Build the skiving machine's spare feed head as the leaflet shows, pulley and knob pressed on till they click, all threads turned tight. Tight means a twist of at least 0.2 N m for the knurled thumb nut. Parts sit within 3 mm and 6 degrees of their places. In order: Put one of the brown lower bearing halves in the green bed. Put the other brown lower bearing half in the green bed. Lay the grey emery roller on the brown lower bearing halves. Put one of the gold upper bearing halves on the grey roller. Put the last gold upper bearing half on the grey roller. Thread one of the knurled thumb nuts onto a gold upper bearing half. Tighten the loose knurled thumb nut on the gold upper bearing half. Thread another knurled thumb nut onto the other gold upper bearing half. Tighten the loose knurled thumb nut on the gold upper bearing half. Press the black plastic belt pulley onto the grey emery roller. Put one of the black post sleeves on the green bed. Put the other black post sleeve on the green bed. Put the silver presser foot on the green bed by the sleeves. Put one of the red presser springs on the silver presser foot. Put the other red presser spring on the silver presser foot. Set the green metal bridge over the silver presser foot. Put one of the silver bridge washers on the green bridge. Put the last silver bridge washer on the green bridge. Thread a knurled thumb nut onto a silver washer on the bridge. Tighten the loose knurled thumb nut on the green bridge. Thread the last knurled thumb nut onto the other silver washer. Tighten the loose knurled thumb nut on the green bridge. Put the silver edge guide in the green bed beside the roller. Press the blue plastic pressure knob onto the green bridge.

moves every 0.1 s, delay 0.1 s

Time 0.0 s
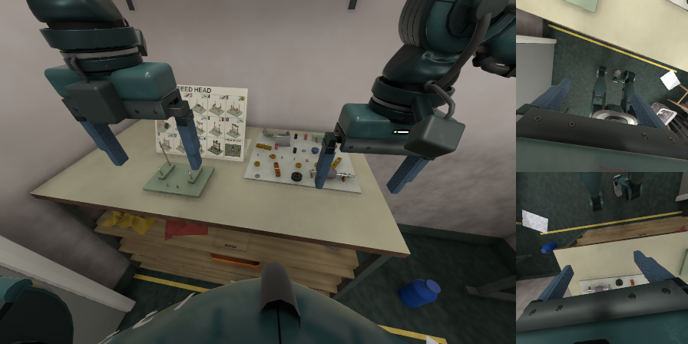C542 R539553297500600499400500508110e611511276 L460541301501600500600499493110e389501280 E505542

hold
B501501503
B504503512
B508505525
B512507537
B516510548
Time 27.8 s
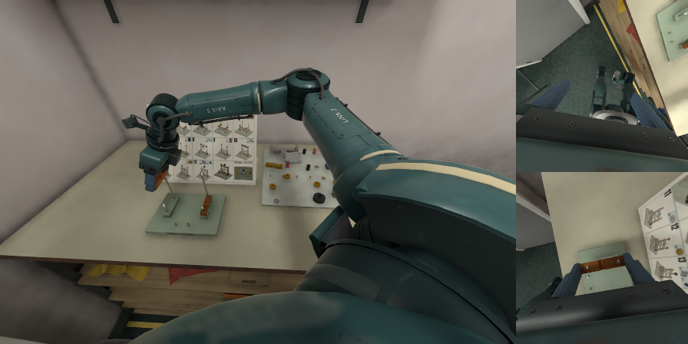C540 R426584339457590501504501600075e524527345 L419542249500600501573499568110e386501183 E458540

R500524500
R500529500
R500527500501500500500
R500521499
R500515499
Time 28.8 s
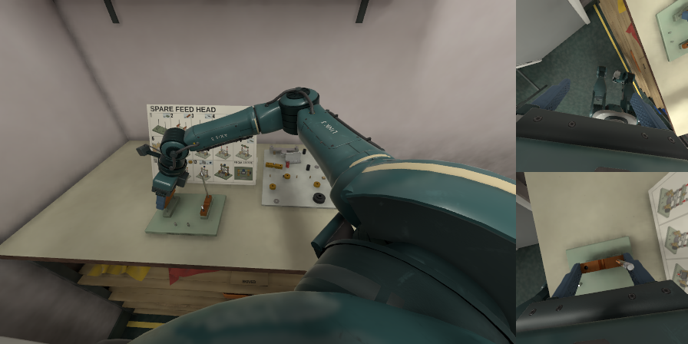C540 R425604339457590502504500600075e522536345 L419543249500600501573499568110e386502183 E458540

R501505500e500502500
Re501500500
R500499500
hold
hold
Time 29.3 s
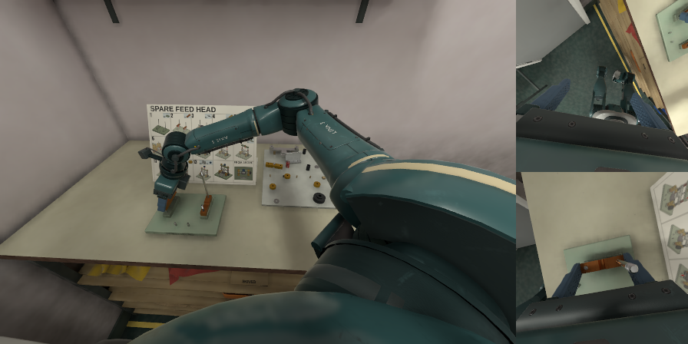C540 R426605339457590502504500600075e522536345 L419542249500600501573499568110e386501183 E458540

hold
R500507500
R500514500
R500514500
R500509500
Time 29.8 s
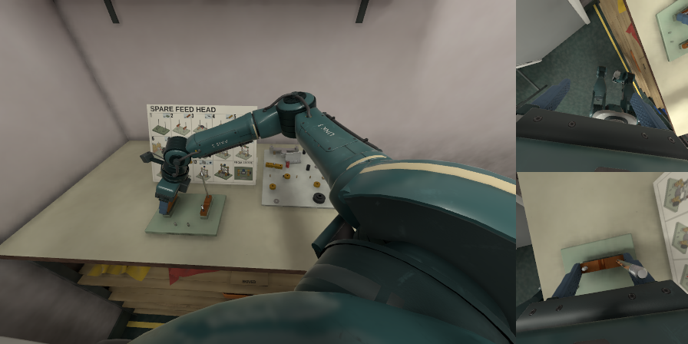C540 R425610339457590502504500600075e521538345 L419542249500600501573499568110e386501183 E458540

R500505500
hold
hold
R500503500500500499510
R500503500501500499509
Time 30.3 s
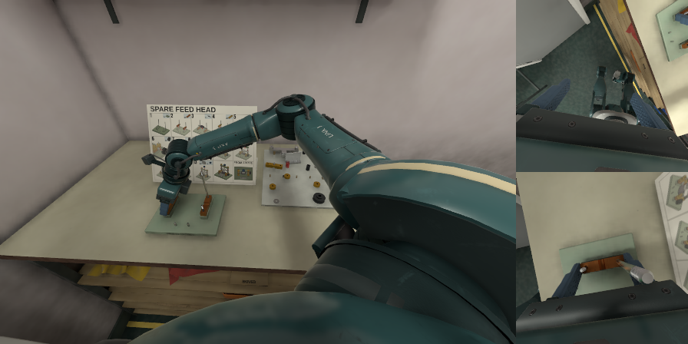C540 R425610339457590501504501600078e521539345 L419542249500600501573499568110e386502183 E458540

hold
hold
hold
hold
R503491500
R505481500
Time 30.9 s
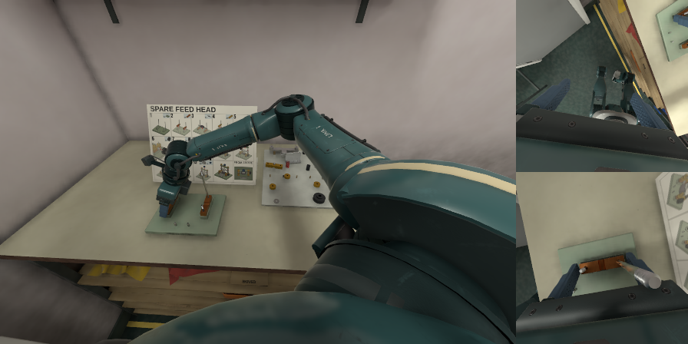C540 R426611339458591502504500600084e521538345 L419542249500600501573499568110e386501183 E458540

R508470500
R510460499499500500500
R513451499499501500500e516474500
R516445499500502500500
R524446500500506499500
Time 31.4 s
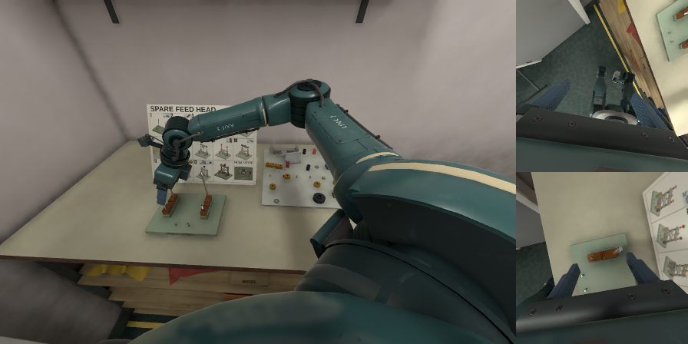C540 R431589339457590502505500600084e530527346 L419542249500600501573499568110e386502183 E458540

R533452501499510498475
R545470503499513498500
R556489505499516498500
R560505506499517498500
R561512507499518498500
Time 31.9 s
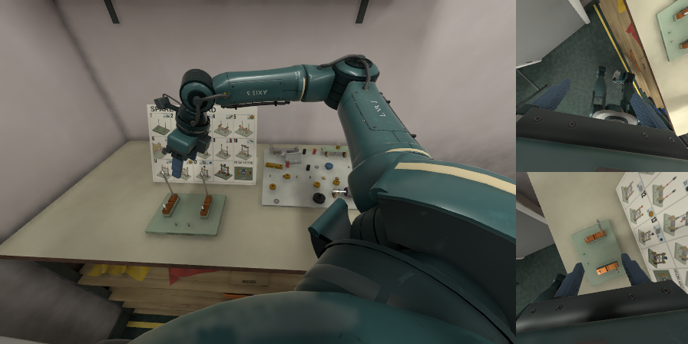C540 R455572340461591511528500596059e554523343 L419542249500600501573499568110e386502183 E458540

R561515507498520497500
R561515506498521497500e550515483
R561515506498522498500e549517478
R560515506498522498500
R561516506498522497500
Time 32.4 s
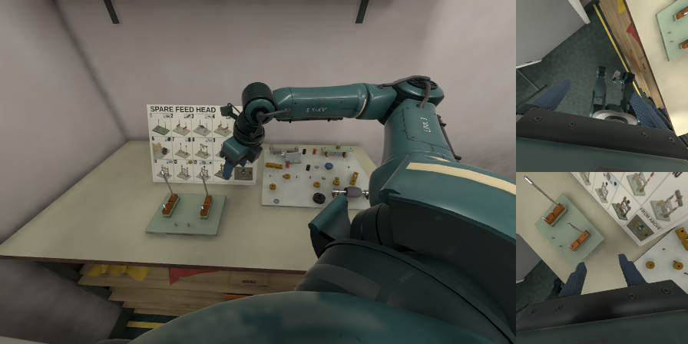C540 R488580344471593522562501579059e582533333 L419542249500600501573499568110e386502183 E458540

R562516506498523497500
R562515506498523498500
R561515506497522498500
R561515506497522498500e531526454
R561515506498522498500e526527452
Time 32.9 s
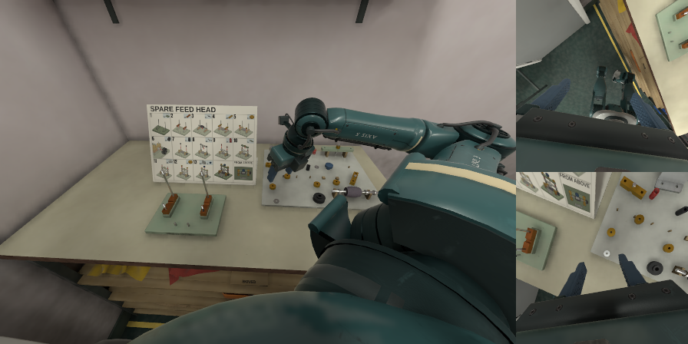C540 R521588348484595527588502547059e603548310 L419542249500600501573499568110e386501183 E458540

R561515506498520498500
R561515506497519498500
R561515506497518499500e512513456
R561514506498517499500e508512459
R558513505499514499500e505510463
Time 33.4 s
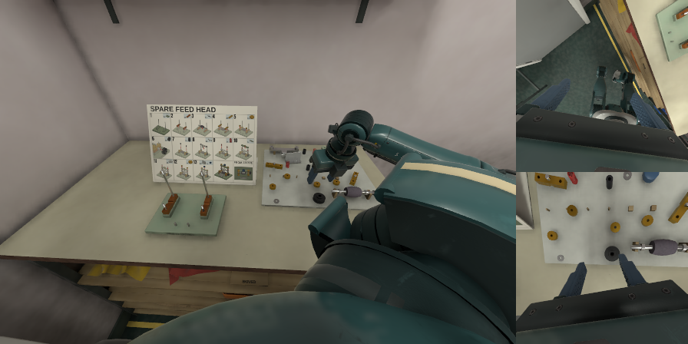C540 R555595351495596526599502511059e612557284 L419542249500600501573499568110e386501183 E458540

R554513504499511499500e503507469
R544511504499508499500e502504478
R533508504499505500500e501502486
R525505503e500501491
R518504501500501499500
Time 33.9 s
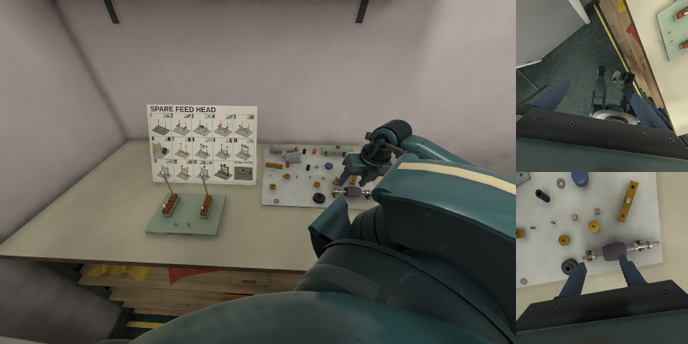C540 R579601354499597525600502495059e613560273 L419542249500600501573499568110e386501183 E458540

R509502501
hold
R500500500
hold
hold
hold
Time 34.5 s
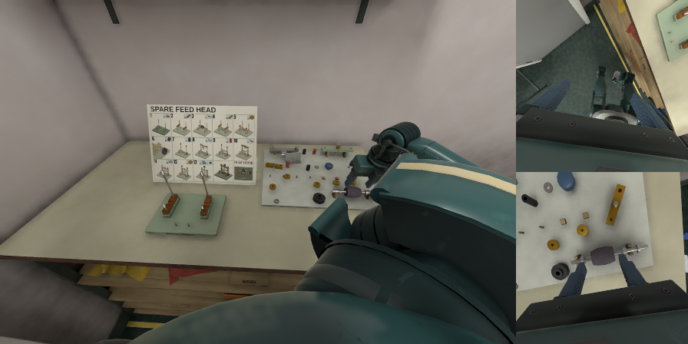C540 R582602354501597525600501495059e613560272 L419542249500600501573499568110e386502183 E458540

hold
R501505503
R501510505
R501514504
R500516502
R500513500e499505499
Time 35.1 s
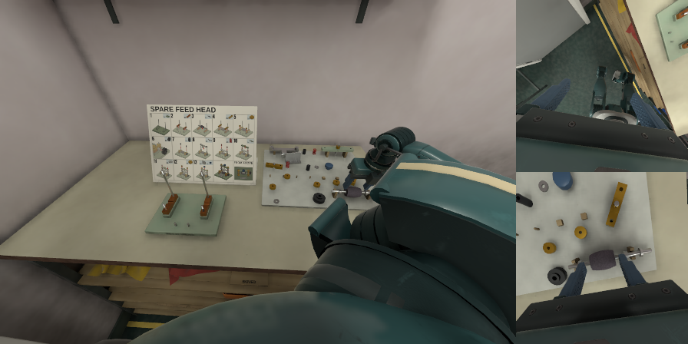C540 R583608356500597525600501495059e613560273 L419542249500600501573499568110e386502183 E458540

R500508500
R500504500
hold
hold
R500500500500500500460
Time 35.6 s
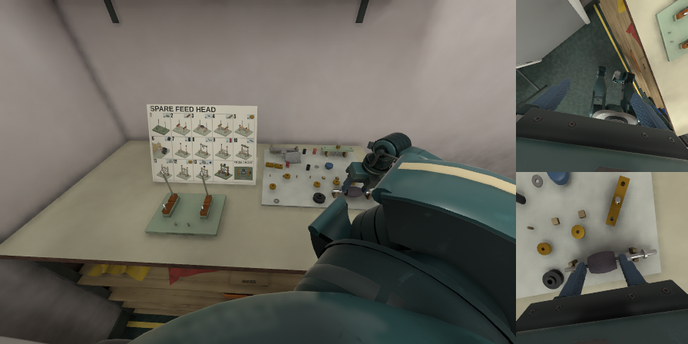C540 R583610356500597525600501495059e613561273 L419542249500600501573499568110e386501183 E458540

R500500500500500500460
R500500500500500500460
R500500500500500500490
R500500500500500500490
R500500500500500500490
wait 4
R500491500
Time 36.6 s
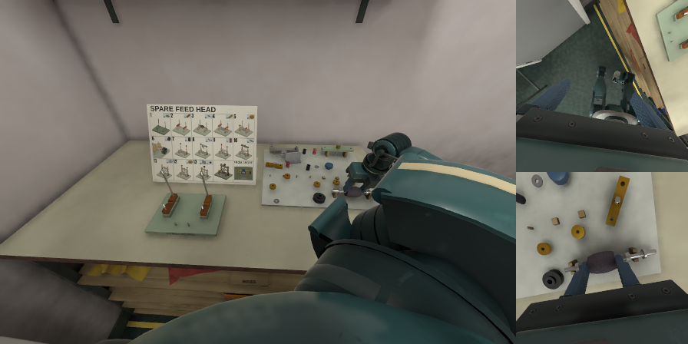C540 R583610356500597525600501495047e613561273 L419542249500600501573499568110e386501183 E458540

R500480500
R497467499e501496503
R491458495e501495505
R476459488e501494508
R463466481e501495510
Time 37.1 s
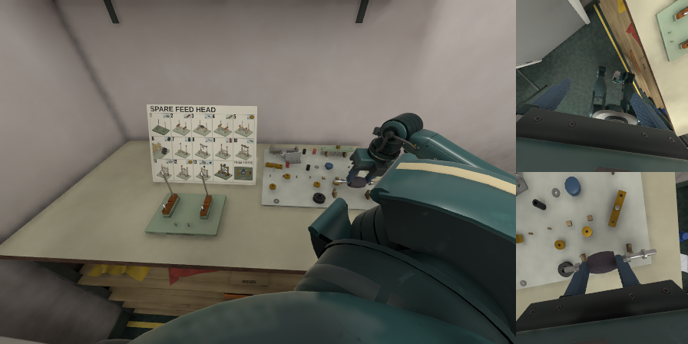C540 R578593353501597525600501495047e613558275 L419542249500600501573500568110e386501183 E458540

R455480480e500498514
R451493483e499497521
R450499491e497493532
R448500498e493487544
R440501503e485482559
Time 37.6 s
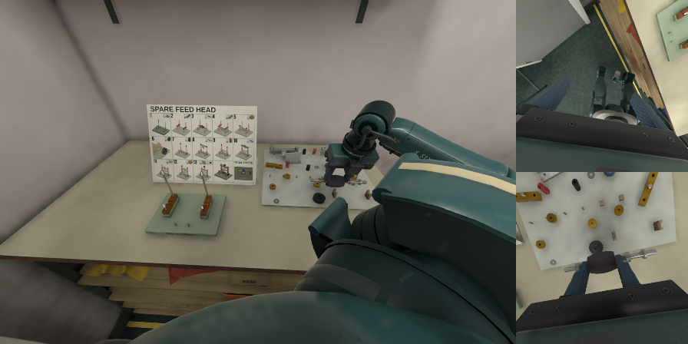C540 R552588346501597525600500495047e611554291 L419542249500600501573500568110e386502183 E458540

R433501503
R428500496501499501500
R424499488
R425499477
R427500466500500500500
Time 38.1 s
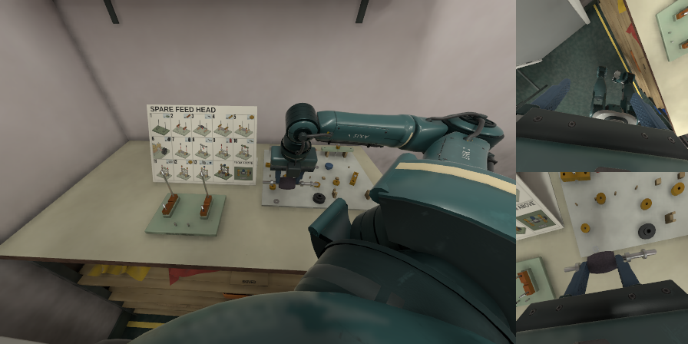C540 R513589341501597525600500495047e588537329 L419542249500600501573500568110e386502183 E458540

R433501460
R446501461
R459501471
R465501485
R463501498
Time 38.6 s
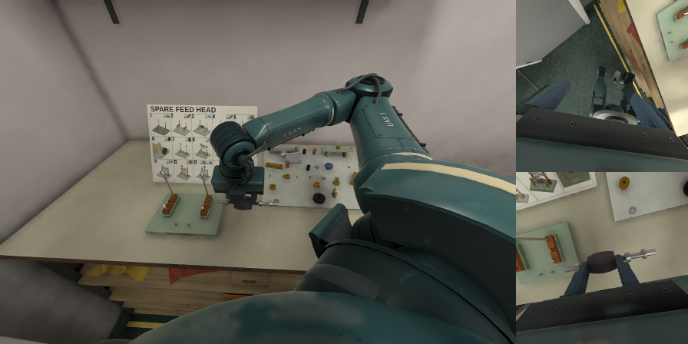C540 R485590324501597525600500495047e550529345 L419542249500600501573500568110e386502183 E458540

R458501508
R452501515
R447500520
R444500522
R444502522e455500493
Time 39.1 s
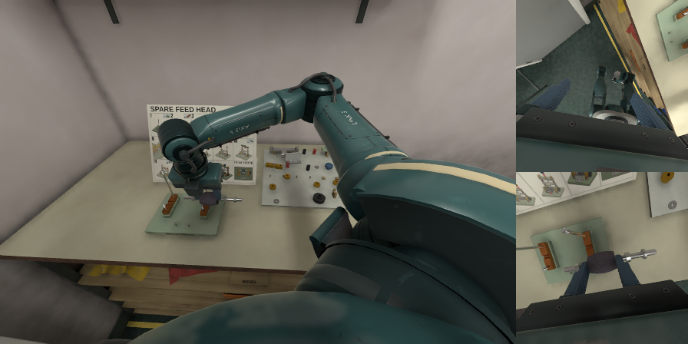C540 R458592332502597525600500495047e527529345 L419542249500600501573500568110e386502183 E458540

R452506520
R466515515
R481520508501499500500
R492517504
R499509502
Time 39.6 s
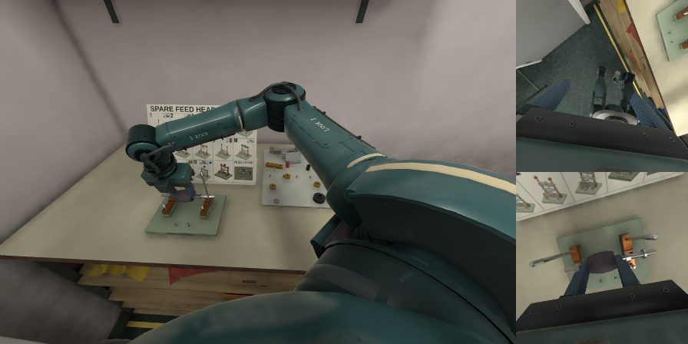C540 R441600338502597525600500496047e513533342 L419542249500600501573499568110e386501183 E458540

R501503500
hold
R500499500
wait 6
R500502500
R500504500499500501500
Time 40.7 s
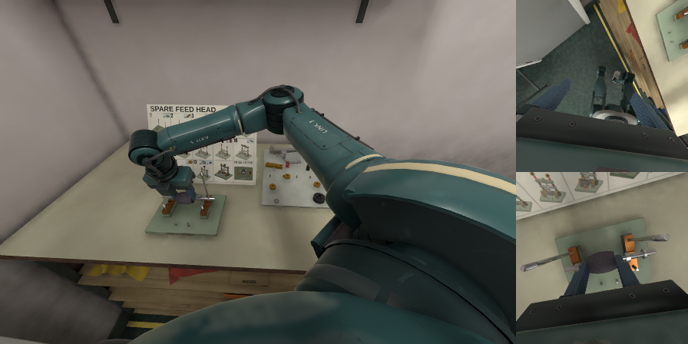C540 R441601338501597525600500496047e513534343 L419542249500600501573499568110e386501183 E458540

R500504501
R500503501
R500503500
R500504499
R500505499
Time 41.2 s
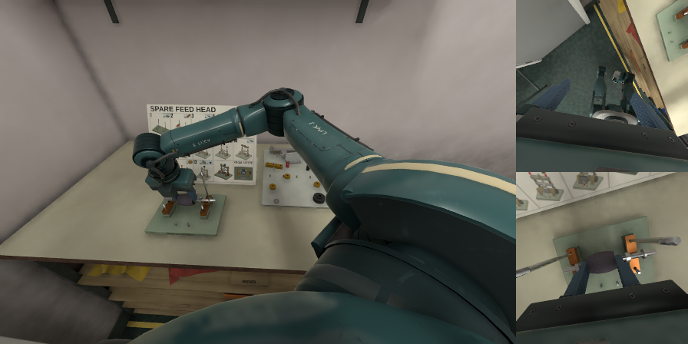C540 R441604339500597524600501496047e513536343 L419542249500600501573499568110e386501183 E458540

R500506499
R500505500
R500505500
hold
hold
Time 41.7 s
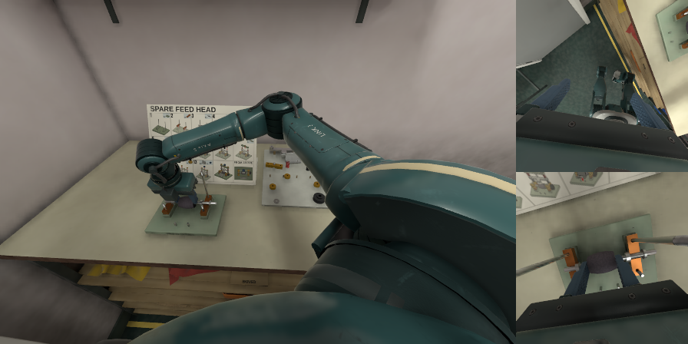C540 R441607339501597524600500496047e513537343 L419542249500600501573499568110e386501183 E458540

hold
R500500500
R500501500
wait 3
R500502500500500500510
R500502500500500500509
hold
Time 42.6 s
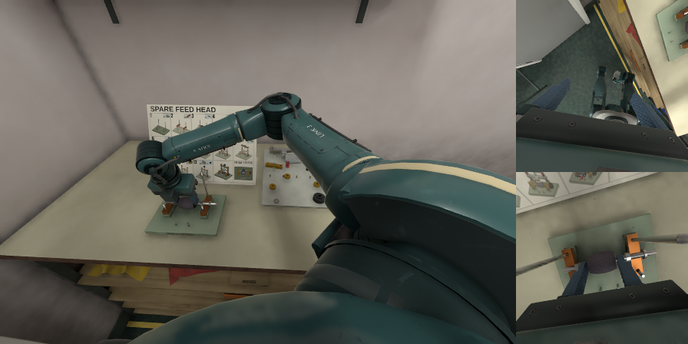C540 R441608339501597524600500496057e512537343 L419542249500600501573499568110e386502183 E458540

hold
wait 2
R500493495
R502484488
R508474483500501501500
R518470483
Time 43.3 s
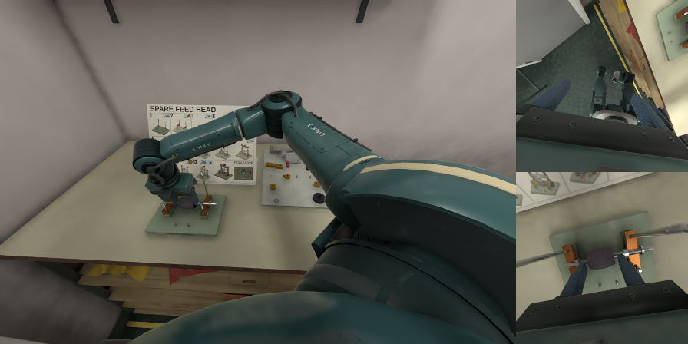C540 R442603335501597525600501496056e514534343 L419542249500600501573499568110e386501183 E458540

R536477493501503500500e531484507
R551488505501504499473e547488509
R559497514501505499500
R561503519501506499500
R561505521501506499500
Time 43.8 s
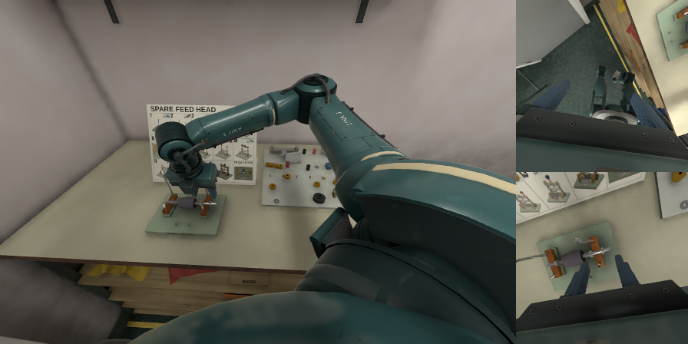C540 R466595336502596527599501489038e539530346 L419542249500600501573499568110e386502183 E458540

R561506521502506499500
R561506521502507499500
R560505521502507499500
R560505520502507499500
R561506520502507499500
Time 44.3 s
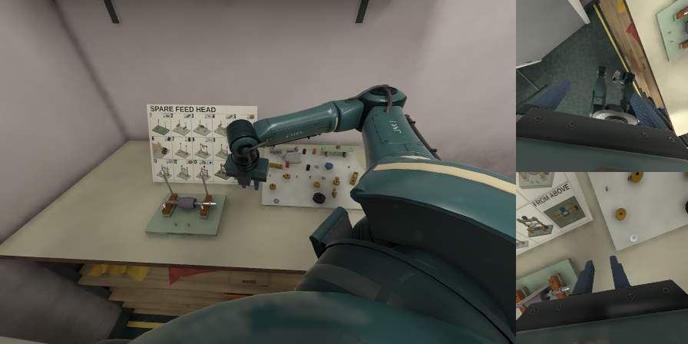C540 R499597348506595530597501477029e574536338 L419542249500600501573499568110e386502183 E458540

R560506520503507498500
R560505520503508498500
R560504520502508499500
R559505520502508499500e536511458
R560505520502507498500e531513459
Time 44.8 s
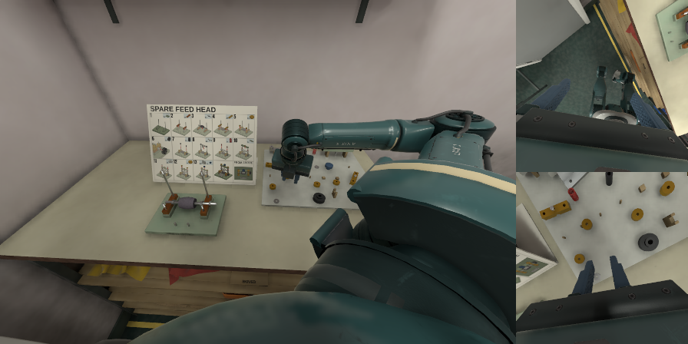C540 R533600359512594532593501463029e600542316 L419542249500600501573499568110e386501183 E458540

R559505520502507498500e525510462
R559505520502507498500e519508466
R559505520502506499500e515507469
R560505520502506499500e512506472
R560505520502506498500e508504479
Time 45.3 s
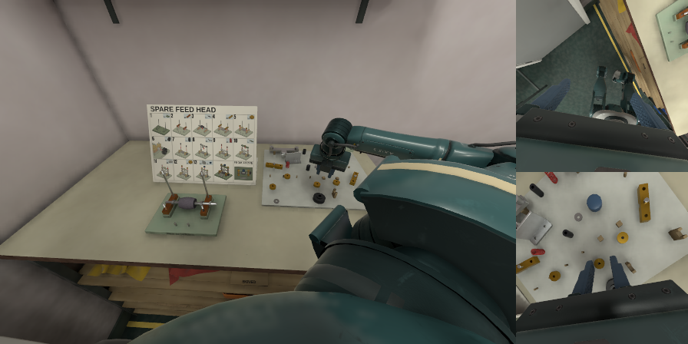C540 R565603371517593534588501452029e610547298 L419542249500600501573499568110e386501183 E458540

R558505520502505499500e506503483
R554505518502504499500
R546505515
R535506512
R520509508
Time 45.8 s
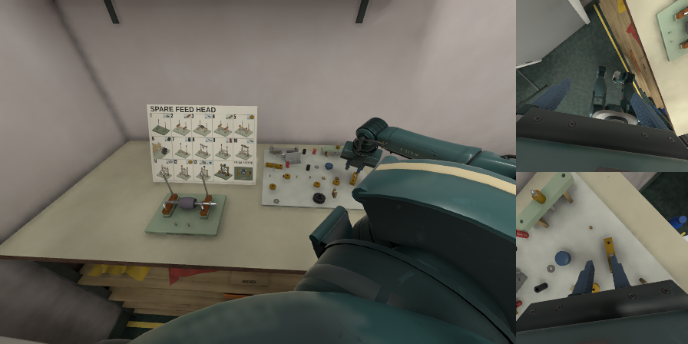C540 R594606381521591535584501446029e612548293 L419542249500600501573499568110e386502183 E458540

R507510503
R501506500500501499500
R500502500
R500500500500500500500
R500500500
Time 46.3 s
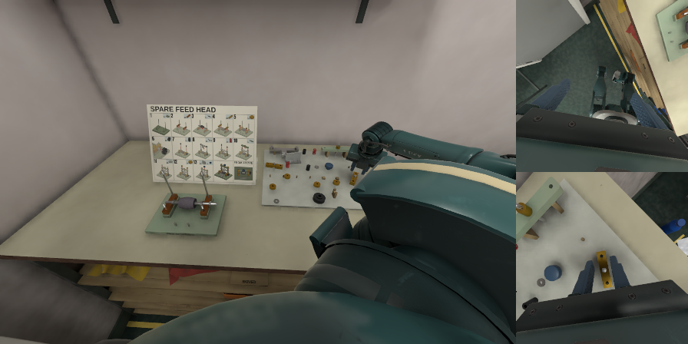C540 R598609382522591535584501445029e611547293 L419542249500600501573499568110e386502183 E458540

hold
hold
hold
R501504503e499504502
R503508506500500501500
R503513505
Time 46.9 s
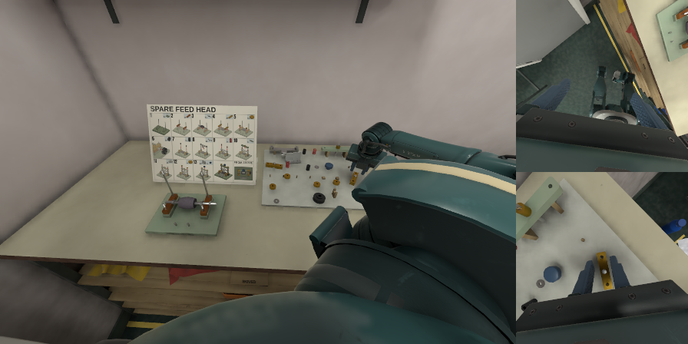C540 R598611384521591535584501445029e611548294 L419542249500600501573499568110e386501183 E458540

R501515502
R500512500
R500508500
hold
hold
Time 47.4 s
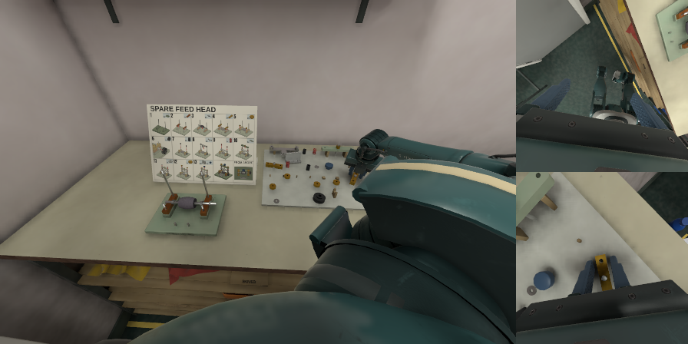C540 R599616384521591535584502445029e610548296 L419542249500600501573499568110e386501183 E458540

R500500500500500500470
hold
hold
hold
hold
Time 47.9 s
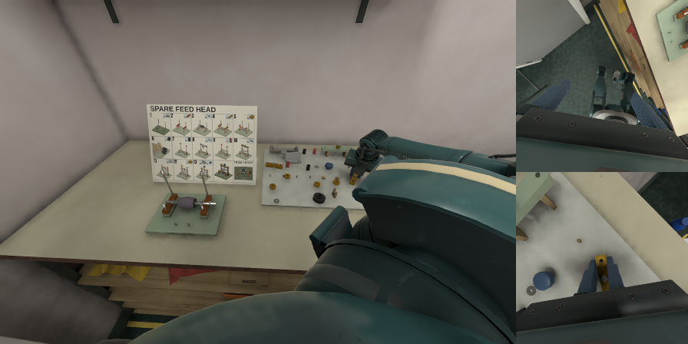C540 R599616384521591535584502445018e610548296 L419542249500600501573499568110e386501183 E458540

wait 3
R498491499
R493482498
R480479495500499500500e501500497
R465480492500497500500e500500500
R452482490500497500500e498499506
